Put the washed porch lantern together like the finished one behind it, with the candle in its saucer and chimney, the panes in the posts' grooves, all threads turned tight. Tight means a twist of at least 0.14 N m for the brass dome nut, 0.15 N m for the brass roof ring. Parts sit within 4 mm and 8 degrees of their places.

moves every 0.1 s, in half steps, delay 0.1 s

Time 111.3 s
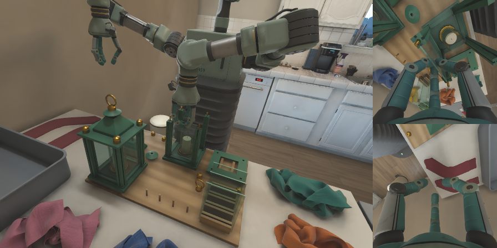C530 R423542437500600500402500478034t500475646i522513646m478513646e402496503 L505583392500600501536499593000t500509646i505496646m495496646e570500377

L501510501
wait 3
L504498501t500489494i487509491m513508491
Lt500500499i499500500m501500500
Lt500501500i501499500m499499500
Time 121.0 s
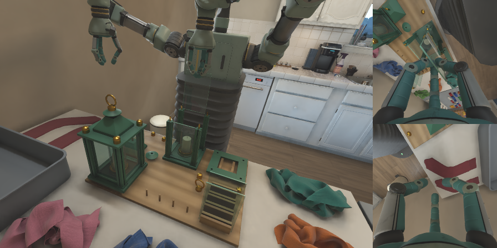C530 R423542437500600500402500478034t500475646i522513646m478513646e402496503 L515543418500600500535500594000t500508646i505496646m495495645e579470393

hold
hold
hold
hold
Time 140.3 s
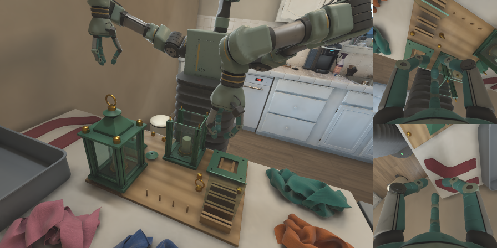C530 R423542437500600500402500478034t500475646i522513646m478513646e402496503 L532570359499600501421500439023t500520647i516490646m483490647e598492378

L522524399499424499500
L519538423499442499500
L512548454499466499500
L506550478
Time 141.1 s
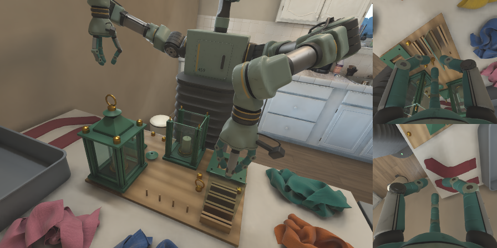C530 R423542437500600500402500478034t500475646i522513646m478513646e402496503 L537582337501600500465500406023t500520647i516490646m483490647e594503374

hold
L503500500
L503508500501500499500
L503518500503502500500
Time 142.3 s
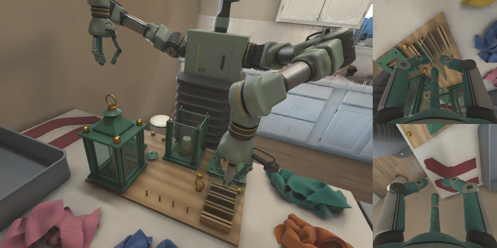C530 R423542437500600500402500478034t500475646i522513646m478513646e402496503 L537591337501600501464502407023t500520647i516490646m483490647e593508373

Lt500495500i497502501m504503500
Lt500495500i496503500m505503500
Lt500495500i495503500m505503500
Lt500495500i495503500m505503500
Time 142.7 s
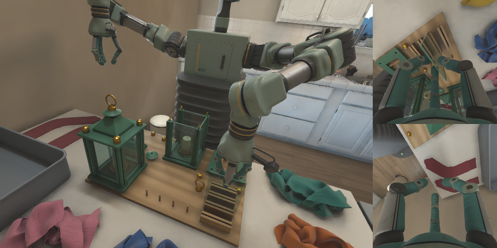C530 R423542437500600500402500478034t500475646i522513646m478513646e402496503 L537591337501600501464502407014t500515647i513492647m487493647e593508373

Lt500495500i495503500m505503500
Lt500495500i495503500m505503500
Lt500500499i495503499m501501499
Li494504499
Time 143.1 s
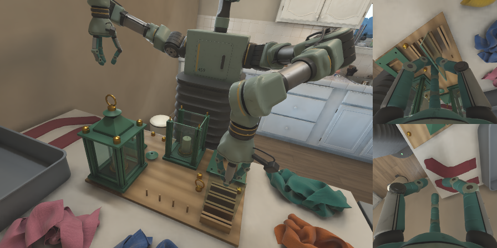C530 R423542437500600500402500478034t500475646i522513646m478513646e402496503 L537591337501600501464502407005t500511648i509494648m492495648e593508373

L503498503t500490495i490507493m511507493
Lt500481490i481512485m521513485
Lt500475486i475515477m528516478
Lt500477486
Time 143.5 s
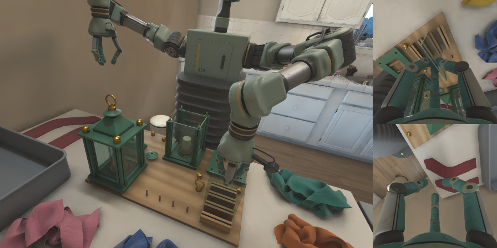C530 R423542437500600500402500478034t500475646i522513646m478513646e402496503 L537591337501600502464502407000t500509646i505496646m494496645e593508373

Li476515479
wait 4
L503496503
hold
hold
L501472501
L501444501
L501408501
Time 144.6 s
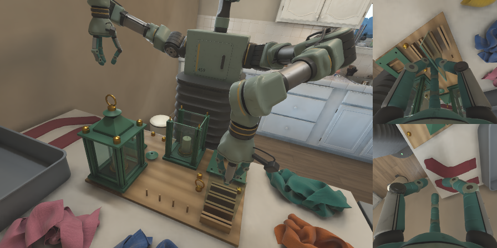C530 R423542437500600500402500478034t500475646i522513646m478513646e402497503 L537589337501600501464502407000t500509646i505496646m495496645e593506373

L502386504
L500372506
L498370511500502500500
L486378530501512499500e481430529
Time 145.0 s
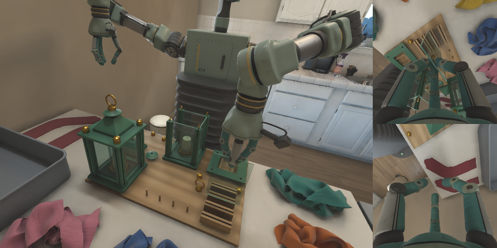C530 R423542437500600500402500478034t500475646i522513646m478513646e402496503 L537572337500600501464501407000t500509646i505496646m495496645e594497376

L475392553501526499500e480432531
L460416580500546500500e481442529
L452438597501562501500
L445452607501570501500
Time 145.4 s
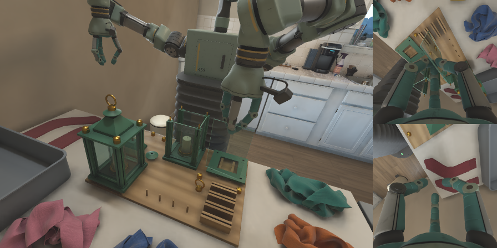C530 R423542437500600500402500478034t500475646i522513646m478513646e402496503 L532552345501600501451502413000t500509646i505496646m495496645e592485381

L444458609501570501500
L444460609501568501500
L445462610501568501500
L445460610501568501500
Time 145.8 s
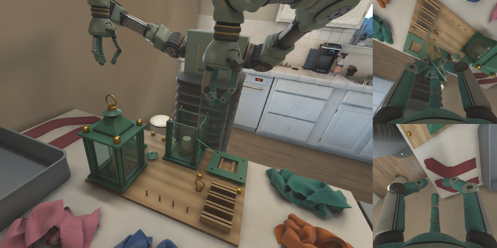C530 R423542437500600500402500478034t500475646i522513646m478513646e402497503 L522544364501600501419502442000t500509646i505496646m495496645e588478386

L445462610500566503500
L445460610500566503500
L445462610500568503500
L445464607501572501500
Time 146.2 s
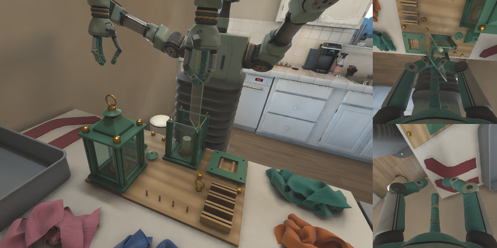C530 R423542437500600500402500478034t500475646i522513646m478513646e402496503 L511537384501600501402501481000t500509646i505496646m495496645e581472390

L447470606501574501500
L453496595500564503500
L461526581499546501500
L475550553500524500500
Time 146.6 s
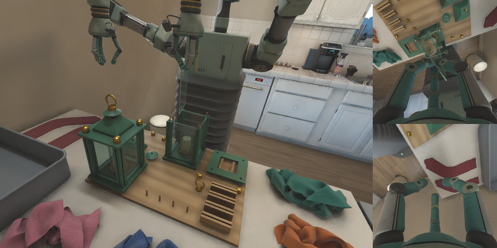C530 R423542437500600500402500478034t500475646i522513646m478513646e402496503 L500534405500600500404500529000t500509646i505496646m495496645e569469395

L488552527
L499536510501502501500
L503516503
hold
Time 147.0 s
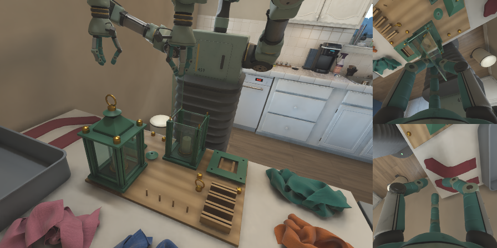C530 R423542437500600500402500478034t500475646i522513646m478513646e402496503 L497542410501600500407500536000t500509646i505496646m495496645e565472394

hold
hold
L504498501500500503500
hold
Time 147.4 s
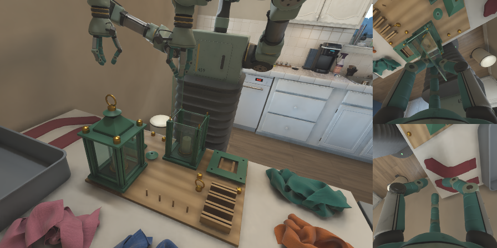C530 R423542437500600500402500478034t500475646i522513646m478513646e402496503 L498542410500600501407500536000t500509646i505496646m495496645e566473393

L504498498500500503500
L503498500e499498501
hold
hold
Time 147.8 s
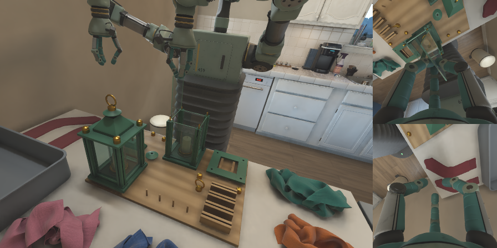C530 R423542437500600500402500478034t500475646i522513646m478513646e402496503 L498543410499600501407498536000t500509646i505496646m495496645e566473393

hold
L504502501
L506508503
L506512503
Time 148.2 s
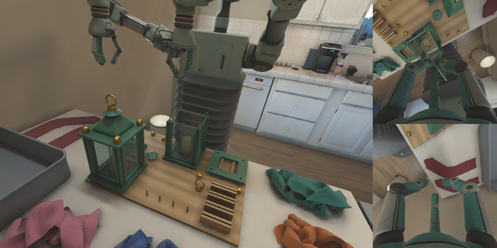C530 R423542437500600500402500478034t500475646i522513646m478513646e402496503 L498543410499600501407499536000t500509646i505496646m495496645e566473393

L504512501
hold
hold
L503498503
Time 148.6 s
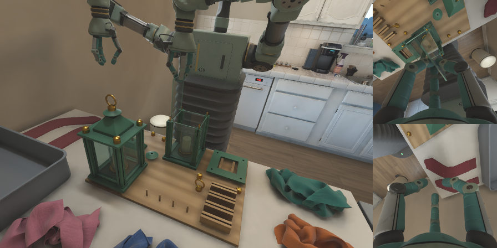C530 R423542437500600500402500478034t500475646i522513646m478513646e402496503 L498545410499600501407499536000t500509646i505496646m495496645e566474392

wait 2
L503520503
L504548501
L504578501
L503594500
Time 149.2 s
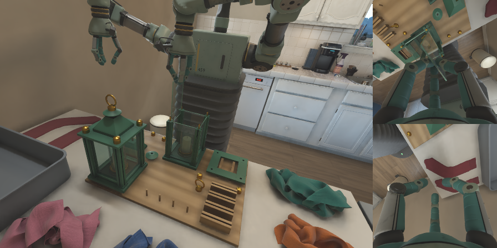C530 R423542437500600500402500478034t500475646i522513646m478513646e402496503 L498549410499600501407499536000t500509646i505496646m495496645e565476391

L501602501
L503602503500500503500
L504600504
L506592503
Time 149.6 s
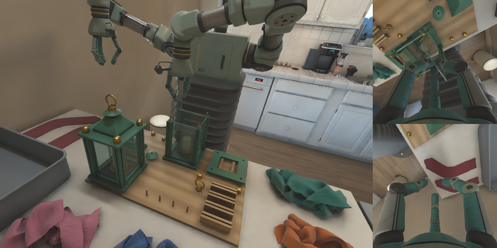C530 R423542437500600500402500478034t500475646i522513646m478513646e402496503 L498567410499600501407498536000t500509646i505496646m495496645e561486386

L504570501
L501548501
L501530501
L503522503
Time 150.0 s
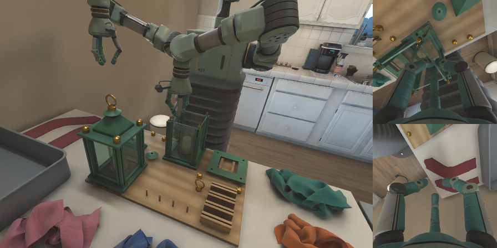C530 R423542437500600500402500478034t500475646i522513646m478513646e402496503 L498583410498600501407498536000t500509646i505496646m495496645e557496383

L504512501
hold
hold
Lt500483490i481512485m519512485
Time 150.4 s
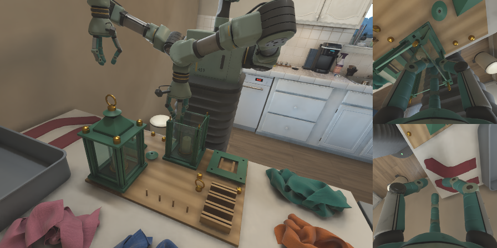C530 R423542437500600500402500478034t500475646i522513646m478513646e402496503 L498585410498600501407498536000t500509646i505496646m495496645e557497382

Lt500494497i493504496m507504496
L501498501t500501500i501500500m499500500
Lt500502500i502499500m498499500
Lt500503500i502499500m497499500
Lt500503499i503498499m497498499
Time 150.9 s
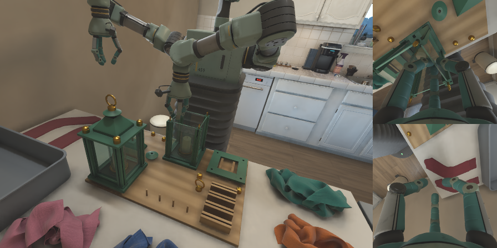C530 R423542437500600500402500478034t500475646i522513646m478513646e402496503 L498585410498600501407498536004t500512647i507494646m493494646e557497382

Lt500509499i509496500m492496500
Lt500507500m492496501
Li507497501m493497502
Lm496499501
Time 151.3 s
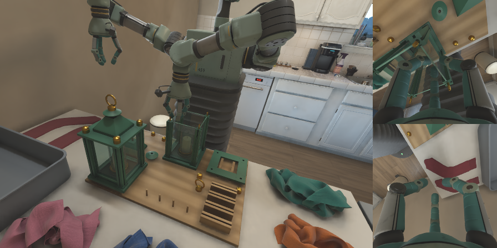C530 R423542437500600500402500478034t500475646i522513646m478513646e402496503 L498585410498600501407498536021t500520646i515491646m485491646e557497382

hold
hold
L504482501i501500500
L504468501
L501456501
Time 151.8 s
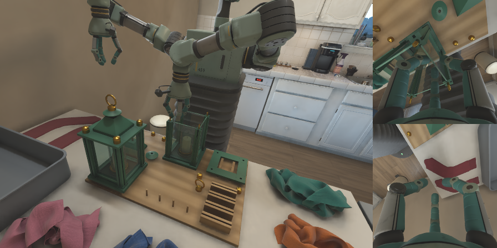C530 R423542437500600500402500478034t500475646i522513646m478513646e402496503 L498585410498600501407498536023t500520646i517490647m483490647e557496382

L501460501
L501472501
hold
hold
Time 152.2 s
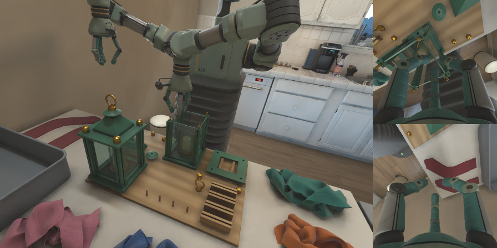C530 R423542437500600500402500478034t500475646i522513646m478513646e402496503 L498578410498600501407498536024t500520646i517490647m483490647e559492383

hold
Lm499499500
Lt500509503i508495503m492495503
Lt500528506i525485506m475485506
Lt500544504i542476503m458476503
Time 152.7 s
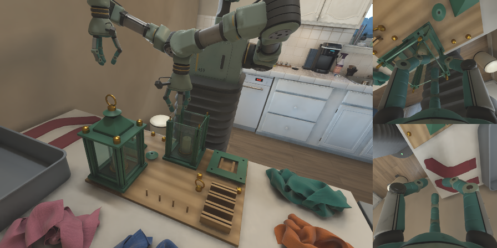C530 R423542437500600500402500478034t500475646i522513646m478513646e402496503 L498578410498600501407498535027t500522647i519489647m481489647e559492383

Lt500549497i544474497m455474497
Li531482494m468482494
Lt500520495i516491495
hold
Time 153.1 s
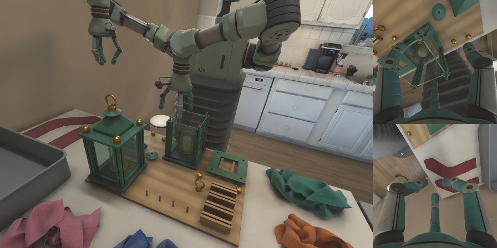C530 R423542437500600500402500478034t500475646i522513646m478513646e402496503 L498578410498600501407498536134t500575649i565462649m435462649e559492383

Lm498499499
Lt500499500
L504494501t500494500i497502500m503502500
L513476501t500487500i490506500m510506500
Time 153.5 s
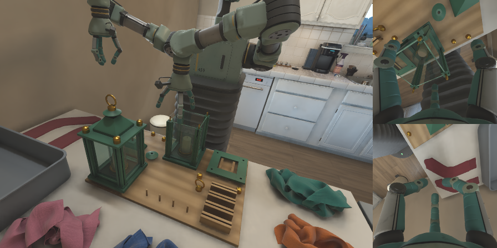C530 R423542437500600500402500478034t500475646i522513646m478513646e402496503 L498578410498600501407498536142t500583647i570459647m429459647e559492383

L525456499500498500500t500488500
L558452493500488500500t500490499i491505499m509505499
L591462486500478500500t500494499i491505499m509505499e586468492
L617484482501464499500t500495500i491505500m509505500
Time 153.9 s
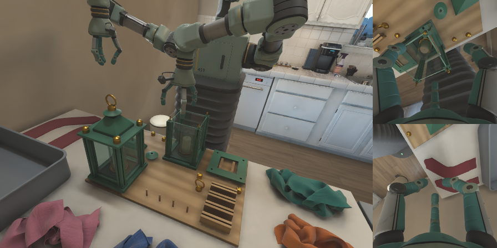C530 R423543437500600500402500478034t500475646i522513646m478513646e402496503 L502572409498600501406498533122t500569647i560466647m440465647e564488384

L625500482500456497500t500495500i490506500m510506500
L628514482500454497500t500494500i489506500m511506500
L625518482500458497500t500492500i490506500m510506500
L624520483501462499500t500492500i490506499m510506500
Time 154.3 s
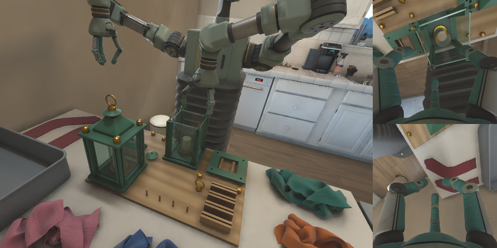C530 R423542437500600500402500478034t500475646i522513646m478513646e402496503 L526572405498600500400498506096t500561646i546473647m453473647e590486380

L624522483500462497500t500492500i490506494m510506495
L627522483499462499500t500492500i490506491m510506492e624520516
L625526482500460497500t500491500i494503494m510506488
L615538475500456497500t500488496i495502494m504502494
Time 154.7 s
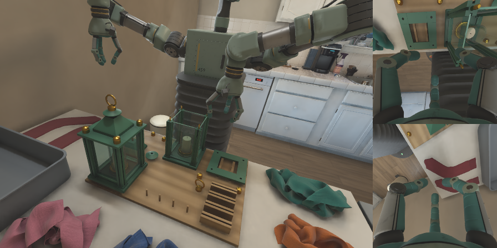C530 R423542437500600500402500478034t500475646i522513646m478513646e402496503 L545575402499600500401499485072t500552646i534480641m465480642e608489381

L603554467500454497500t500488492i496502495m503502495
L588576469499468499500t500489489e591582510
L571594478499484499500t500495494e574602502
L551610495t500497496e545612492
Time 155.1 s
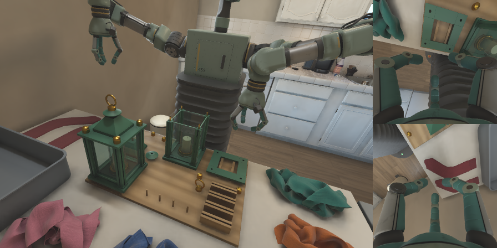C530 R423542437500600500402500478034t500475646i522513646m478513646e402496503 L566587396500600500409500459052t500535637i528483634m471484634e632504385

L533618508t500498498e521614486
L518620516t500498501i496503498m505502498e502606483
L509618517t500501502i500500499m500499500
L503600511t500500499m501500500
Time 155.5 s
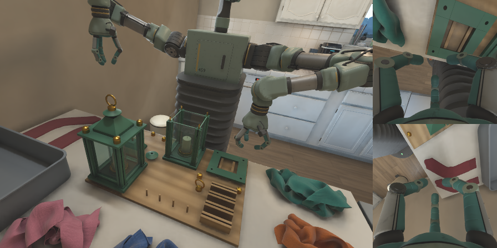C530 R423542437500600500402500478034t500475646i522513646m478513646e402496503 L572606396500600500409500458049t500533635i528484634m472484634e635519383

L502574507i502499501m498499501
L500540503
hold
hold
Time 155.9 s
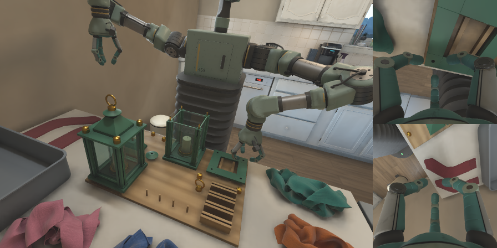C530 R423542437500600500402500478034t500475646i522513646m478513646e402496503 L572621398501600500409501458049t500533634i528484634m472484634e632531381

hold
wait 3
L499498501
hold
hold
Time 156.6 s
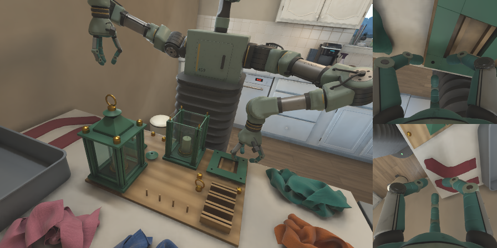C530 R423542437500600500402500478034t500475646i522513646m478513646e402496503 L572622398500600500409500458050t500533634i528484634m472484634e632531381

L501498501
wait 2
L503508500
L504520501501500501500
L504526501
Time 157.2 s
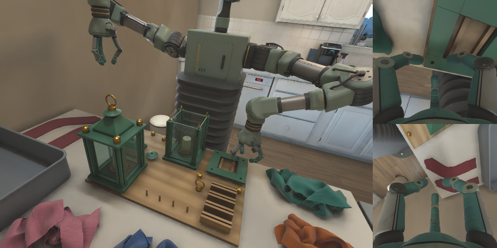C530 R423542437500600500402500478034t500475646i522513646m478513646e402496503 L572622397500600500409500458050t500533634i528484634m472484634e632531381

L503522503
L501514501
hold
hold
